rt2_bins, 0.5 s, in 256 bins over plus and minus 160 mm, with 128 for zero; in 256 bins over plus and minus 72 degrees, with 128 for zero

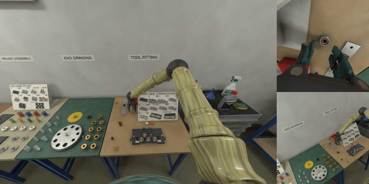R 861 -177 933, 21 -6 -98, 26 97 0, 52. Base. Head -17 36. Camera 134 -26 1698, 78 -24 -58, -29 -96 0

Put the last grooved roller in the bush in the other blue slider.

0 128 128 109 128 128 128 136 128 128 128 128 128
